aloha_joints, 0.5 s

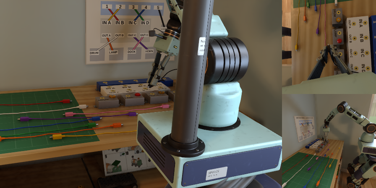R joints -3 51 -37 82 48 77 32, 553 -82 112, -8 39 -92, 98 20 0, 12. Torso joints 351. Base. Camera -597 453 501, 87 -37 -34, -37 -93 6
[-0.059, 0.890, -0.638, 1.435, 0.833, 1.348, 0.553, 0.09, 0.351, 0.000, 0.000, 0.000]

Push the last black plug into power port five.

[-0.153, 0.931, -0.710, 1.304, 0.671, 1.219, 0.512, 0.05, 0.351, 0.000, 0.000, 0.000]
